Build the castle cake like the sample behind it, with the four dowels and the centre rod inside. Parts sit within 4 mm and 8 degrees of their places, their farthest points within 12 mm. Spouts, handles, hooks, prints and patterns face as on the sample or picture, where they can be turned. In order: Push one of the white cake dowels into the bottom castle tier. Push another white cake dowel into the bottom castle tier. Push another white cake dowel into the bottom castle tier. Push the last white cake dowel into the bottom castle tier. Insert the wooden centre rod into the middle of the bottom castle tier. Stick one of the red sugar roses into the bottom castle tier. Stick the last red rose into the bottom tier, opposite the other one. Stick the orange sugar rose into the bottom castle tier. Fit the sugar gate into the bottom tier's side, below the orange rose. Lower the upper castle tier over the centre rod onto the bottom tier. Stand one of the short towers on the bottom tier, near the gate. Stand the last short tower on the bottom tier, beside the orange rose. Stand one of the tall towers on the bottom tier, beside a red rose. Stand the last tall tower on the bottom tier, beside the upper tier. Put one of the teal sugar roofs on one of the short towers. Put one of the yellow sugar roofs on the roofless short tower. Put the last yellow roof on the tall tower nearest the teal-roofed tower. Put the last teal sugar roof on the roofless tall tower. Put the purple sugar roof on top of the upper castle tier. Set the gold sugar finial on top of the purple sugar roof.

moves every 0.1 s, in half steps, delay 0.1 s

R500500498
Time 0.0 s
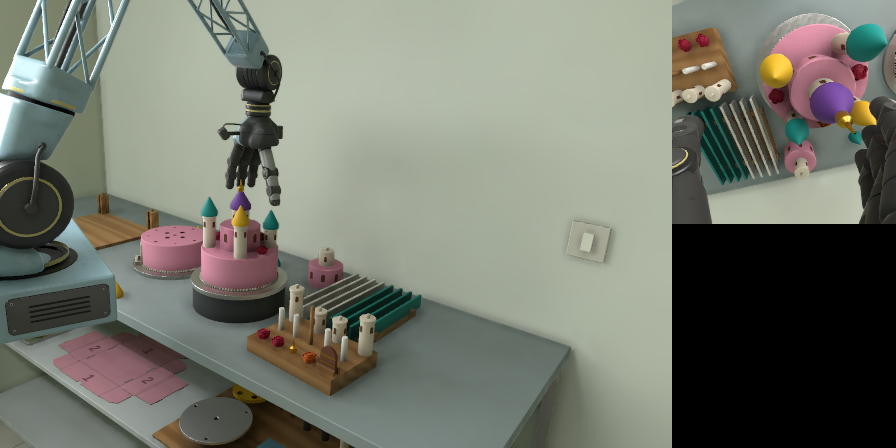C517 R457582581500600500443500582152t500408676i530590678m500590678r470590678e415447495

Ri500503499r500503499
Ri500513494r500513494
Ri500520490r500520490
Ri500528482r500528482
Ri500522485r500522485
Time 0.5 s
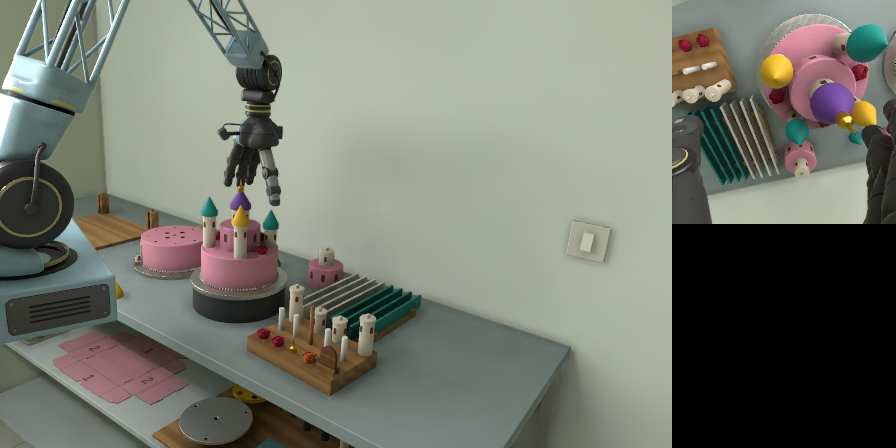C517 R457582581500600500443500582152t500408676i530605671m500590678r470605671e415447495

Ri500515489r500515489
Ri500508494r500508494
hold
hold
R500492500
R500480500
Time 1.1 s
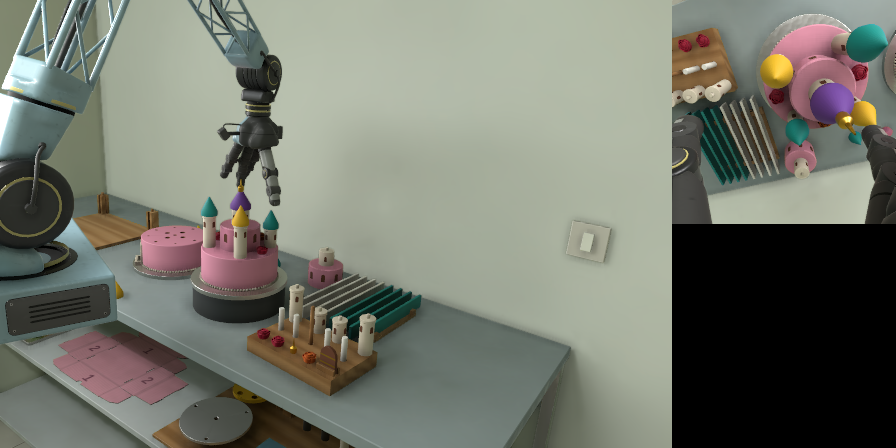C517 R457582581500600500443500582152t500407676i530625657m500590678r470625657e415447495

R500456500
R500434500
R500426498
R500430498
R504452497t500504500m500497500
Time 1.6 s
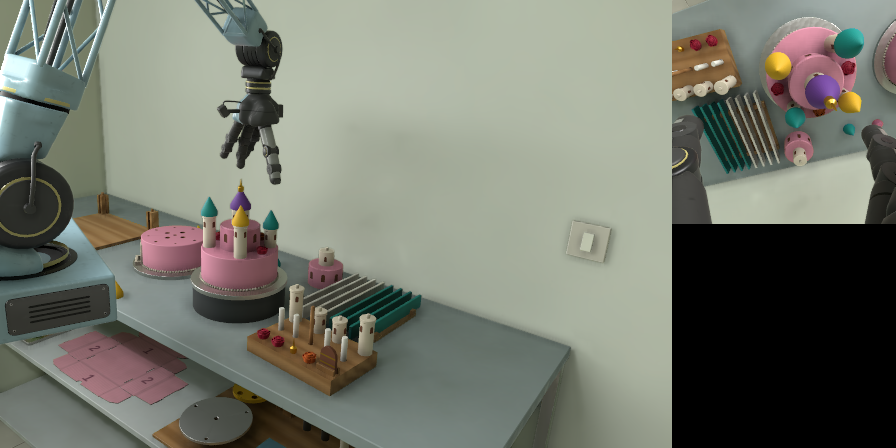C517 R457567581500600500443500582152t500407676i530625657m500590678r470625657e410444490

R506480491500496500500t500507500m500493500
R514506477500488500500t500510500m500490500
R522522457500476500500t500510500m500489500
R532536436500462500500t500510499m500490499
R537544423498450500500t500508499m500490499
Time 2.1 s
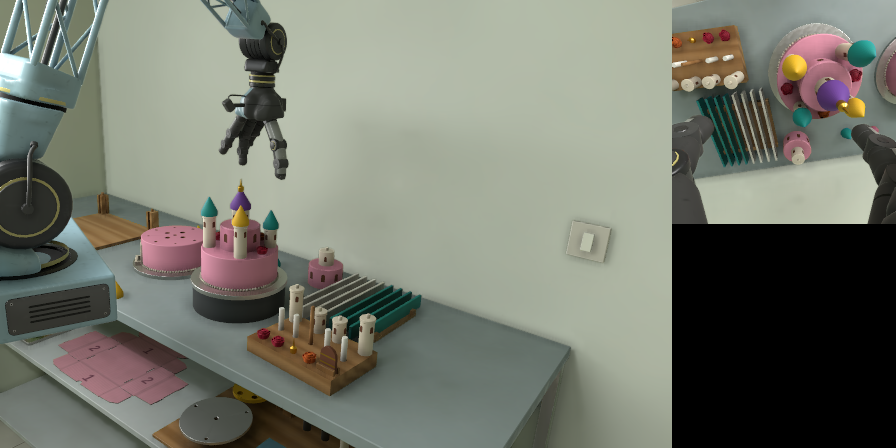C517 R460566574500600500433500574136t500419676i530625657m500578679r470625657e408442486

R540552418498442500500t500507500m500490500
R540558420500438500500t500506500m500489500
R535566425500442500500t500507500m500488500
R533574434500450498500t500507500m500488500
R529584445500460498500t500508500m500488500
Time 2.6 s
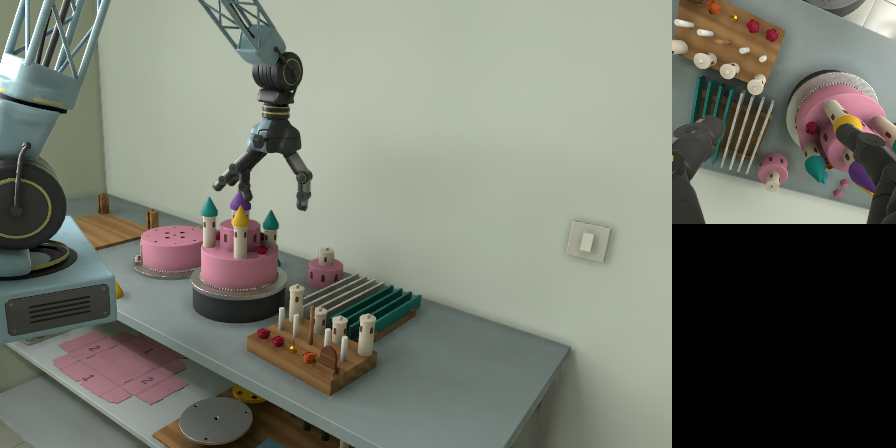C517 R470582553499600500404499529109t500429676i530625657m500561678r470625657e413442480

R523592454500468500500t500508499m500489500
R517598462500478500500t500509500m500488500
R514600470500484498500t500509500m500488500
R510602480500488498500t500509500m500488500
R507604484500492500500t500510500m500488500
